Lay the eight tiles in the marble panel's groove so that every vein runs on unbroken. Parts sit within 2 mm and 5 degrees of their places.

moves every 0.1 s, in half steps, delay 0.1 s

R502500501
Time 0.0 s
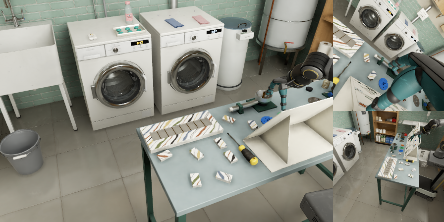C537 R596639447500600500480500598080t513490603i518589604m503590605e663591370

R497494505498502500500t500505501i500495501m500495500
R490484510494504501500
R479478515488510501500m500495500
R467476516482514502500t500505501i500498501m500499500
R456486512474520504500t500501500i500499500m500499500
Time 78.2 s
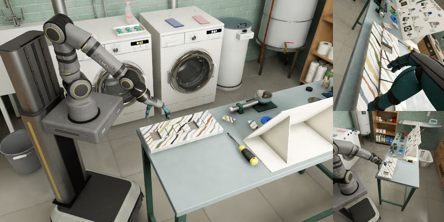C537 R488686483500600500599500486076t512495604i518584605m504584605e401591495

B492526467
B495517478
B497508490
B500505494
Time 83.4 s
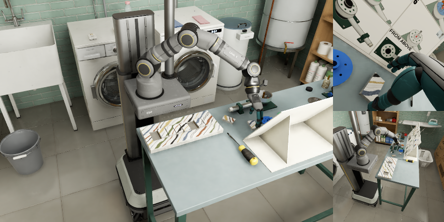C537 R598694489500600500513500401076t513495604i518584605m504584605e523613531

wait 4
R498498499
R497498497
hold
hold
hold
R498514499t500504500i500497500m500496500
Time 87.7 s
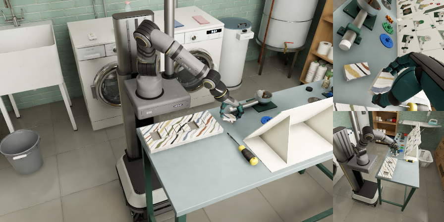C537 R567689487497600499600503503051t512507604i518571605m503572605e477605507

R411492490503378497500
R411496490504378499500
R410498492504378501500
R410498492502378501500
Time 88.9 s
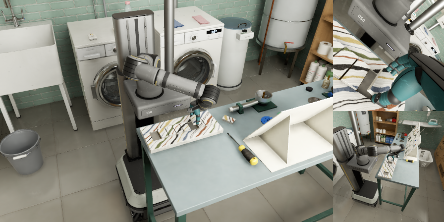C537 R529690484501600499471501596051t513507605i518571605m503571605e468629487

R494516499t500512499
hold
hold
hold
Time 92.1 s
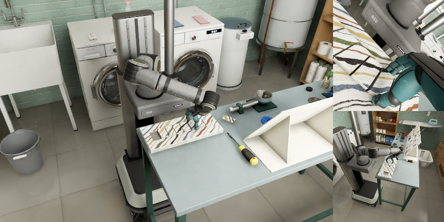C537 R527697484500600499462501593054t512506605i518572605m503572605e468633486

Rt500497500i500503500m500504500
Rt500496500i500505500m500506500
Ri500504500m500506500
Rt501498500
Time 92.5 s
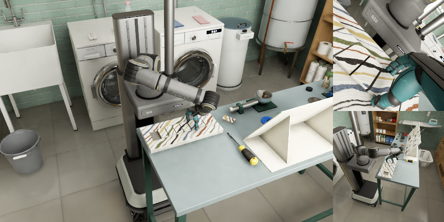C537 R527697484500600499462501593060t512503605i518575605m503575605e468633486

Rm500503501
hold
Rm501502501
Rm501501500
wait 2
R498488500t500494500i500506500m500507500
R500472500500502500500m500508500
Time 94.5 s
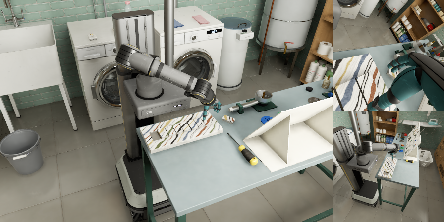C537 R549690492498600499576502565076t513495605i518584605m503584605e462618495

R571502525499626496500
R567502522499618496500
R557500518499600496500
R546496512497578497500
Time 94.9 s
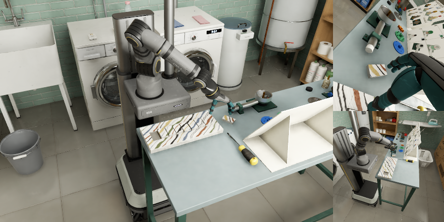C537 R561690496498600501600502500076t513495605i518584605m503584605e473601512

R535492508497560497500
R530492505497550497500
R528496506497544497500e547492561
R526508506497542497500e546500547
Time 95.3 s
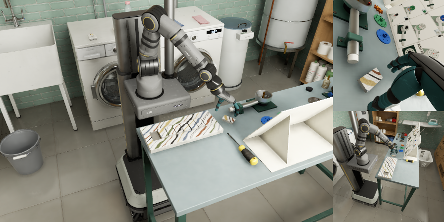C537 R568691498498600501592502462076t512495605i518584605m503584605e488594529

R522518505497538497500e547504536
R515522503e541506527
R508518500
R502510500500506500500
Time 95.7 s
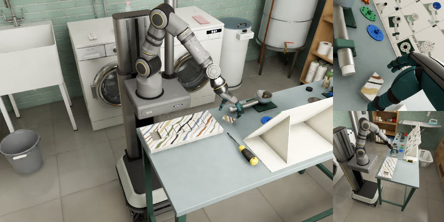C537 R572693499500600500582500443076t513495605i518584605m503584605e495594536

hold
hold
hold
R500516498t500504500i500496500m500496500
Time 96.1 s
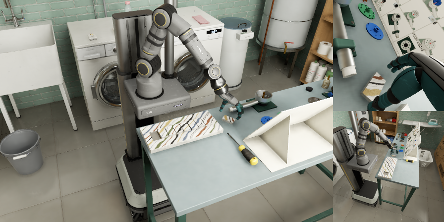C537 R572695499500600500581500441076t512495605i518584605m503584605e497595537

R499530496t500505500i500495500m500495500
R500542498i500495500m500495500
R500538498t500504500i500495500m500495500
R498528499t500504500i500495500m500495500
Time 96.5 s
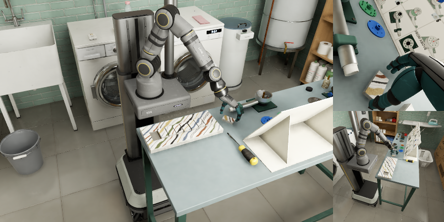C537 R572698499500600500581500441067t513499605i518579605m503580605e501596538

R498516499t500504500i500495500m500495500
Rt500504500i500495500m500495500
Rt500504500i500495500m500495500
Rt500504500i500495500m500495500
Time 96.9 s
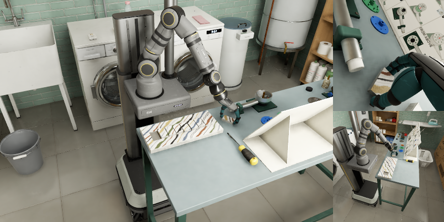C537 R572702499500600500581500441057t513503605i518573605m503574605e506598542

R500500498t500504500i500499500m500495500
Rt500501500i500499500m500499500
Rt500506500i500497500
Rt500510500i500494500m500498500
Rt500512500i500493500
Rt501512499i500492499m500495499
hold
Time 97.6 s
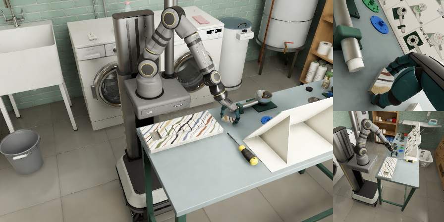C537 R572702499500600500581500441052t512506605i518570605m503571606e506598543

R498492499
R498478499
R493458496500506498500
R486440491500518498500
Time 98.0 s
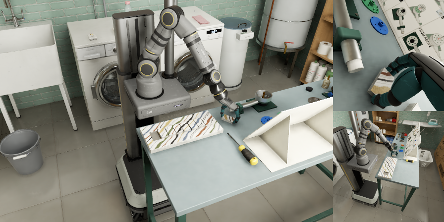C537 R572701499500600500581500441051t513506604i518570605m503570605e505597541

R471432488500534500500
R453432484500554500500
R435446478500576502500
R419466471500596500500
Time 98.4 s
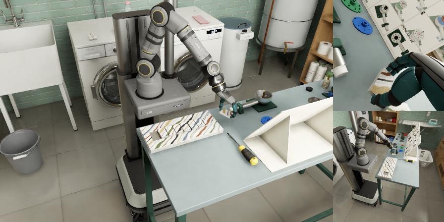C537 R567690497500600500567500426051t513506604i518570605m503570605e495594540

R410484467500610500500
R403494463500618500500
R401496461498620500500
R401498461499622502500
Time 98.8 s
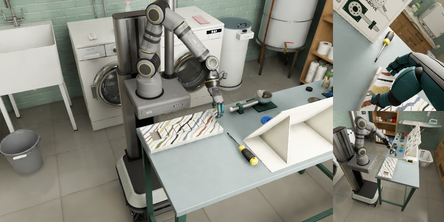C537 R553688492501600501514501401051t513506604i518570605m503570605e490592542

R401498463499622502500
R401500463500622502500
R399500464500622500500
R399500464500622500500e525512467
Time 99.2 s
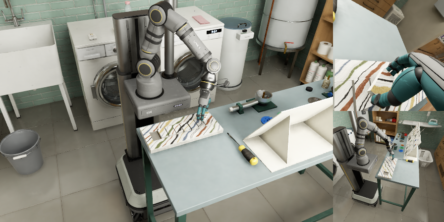C537 R538688486501600501449501414051t513506604i518570605m503570605e493593541

R399500464500622502500
R401500463500622502500
R401500463500620502500
R401500463500620502500
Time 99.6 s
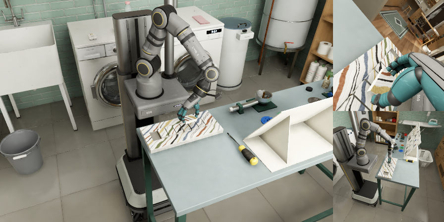C537 R522688481501600500406501465051t513506604i518570605m503570605e496595535

R401500463500620502500
R401500463500620500500
R402500465500618500500
R402498465500618500500
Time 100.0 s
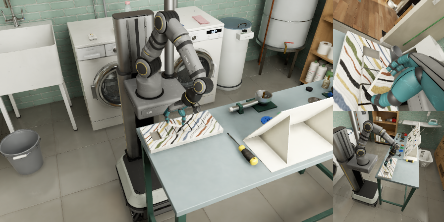C537 R506688475501600500405501532051t513506604i518570605m503570605e499598528

R406502466500612502500
R415508468500602502500
R430518473500584502500
R446528480500564500500
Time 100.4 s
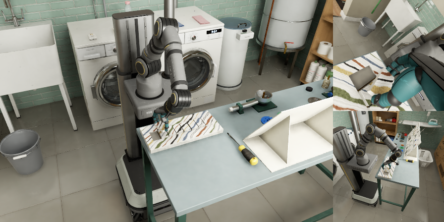C537 R491688470500600500441500581051t513506604i518570605m503570605e499602518

R464530488498542500500
R480528494
R491520498500510500500
hold
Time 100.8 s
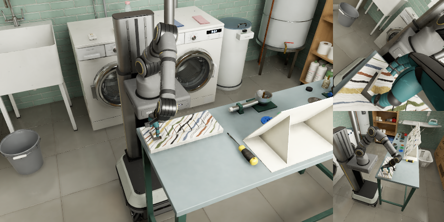C537 R486693468500600499462500592051t513506604i518570605m503570605e498605512

R498504499
hold
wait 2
R500506500494500501500
R502512500490500502500
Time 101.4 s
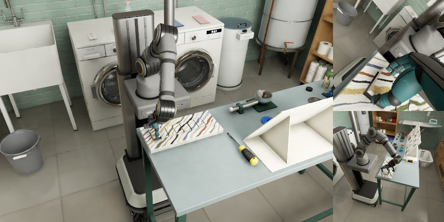C537 R485694468500600500463500593051t513506604i518570605m503570605e498606511

R502516500490500502500
R500516500
R500512498
hold
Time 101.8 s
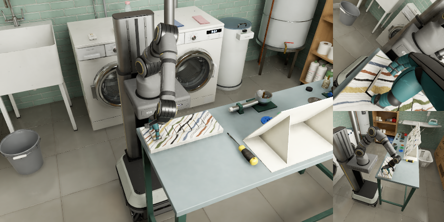C537 R486696468499600495463504593051t513506604i518570605m503570605e499606512

R500504502
R501502504
R500502502505500497500
R500504498511500493500
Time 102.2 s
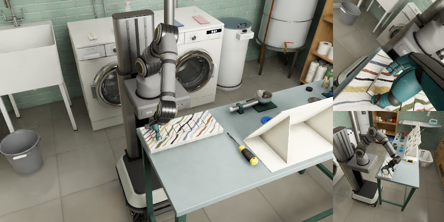C537 R486697468499600495463504593051t513505604i518569605m504570605e499606511

R497504497511500493500
R500502498t499512500m500497500
hold
hold
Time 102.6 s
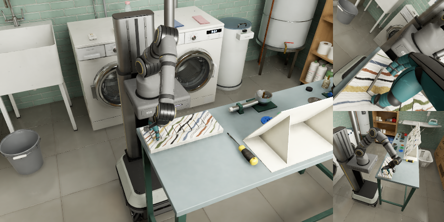C537 R486698468502600500463501593051t513505604i518569605m503570605e499607509

hold
Rt500509500i500495500m500498500
Rt500503500i500498500m500499500
R500500498t500499500i500501500m500501500
Rt500499500
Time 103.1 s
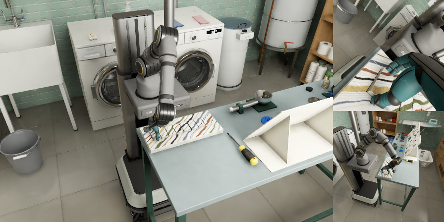C537 R486698468502600500463500593052t513505604i518569605m504570605e499607509

Rt500498500i500502500m500502500
Rt500498500i500503500m500503500
Rt500495500i500508500m500507500
Rt500497500i500509500m500508500
Rt500499500i500508500m500508500
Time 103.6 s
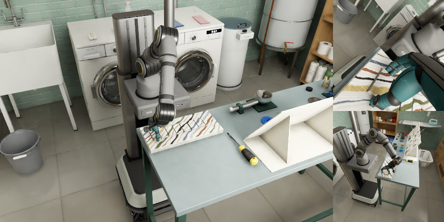C537 R486698468502600500463500593059t513501604i518573605m504573605e499607509

Ri500502500
Ri500499500
R498498500t500501500i500498500
Ri500498500m500501501
Rm500499501
